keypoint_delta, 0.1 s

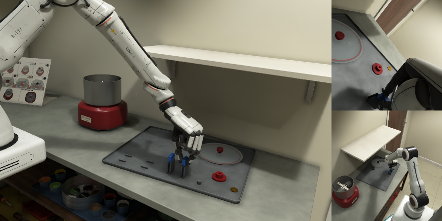R 97 479 876, -6 98 -17, 94 0 -33, 0, tips 22 52 176, 23 81 178, 9 62 98, -14 57 88, -30 56 79. Base. Camera 1355, 2 32 95, 100 -5 0

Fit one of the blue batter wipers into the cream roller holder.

R499481500t501510497i502489496m500500496r500501496l500501497 B500500500
